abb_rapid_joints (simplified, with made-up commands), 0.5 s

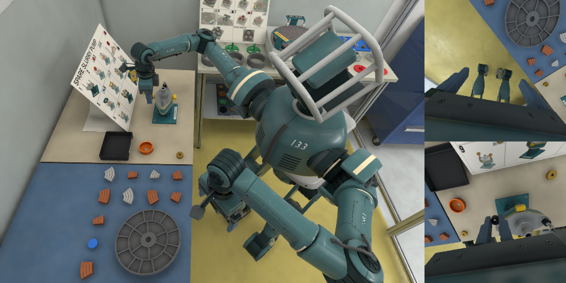R joints 64 100 -51 108 -81 102 -136, 312 -503 154, -1 0 -100, -55 -83 0, 16. L joints 111 23 -83 95 -69 103 -104, 413 56 247, 0 0 -100, 0 -100 0, 110. Torso joints 299. Base. Camera 627 235 889, -42 -45 -79, -79 61 8
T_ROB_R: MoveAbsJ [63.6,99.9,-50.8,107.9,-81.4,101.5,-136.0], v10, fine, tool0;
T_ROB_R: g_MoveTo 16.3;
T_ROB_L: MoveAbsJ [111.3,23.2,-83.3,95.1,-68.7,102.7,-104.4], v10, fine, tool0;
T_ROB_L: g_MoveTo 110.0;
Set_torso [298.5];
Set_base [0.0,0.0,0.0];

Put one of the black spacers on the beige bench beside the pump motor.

T_ROB_R: MoveAbsJ [54.8,88.4,-57.0,92.3,-91.2,88.1,-130.8], v300, fine, tool0;
T_ROB_R: g_MoveTo 0.2;
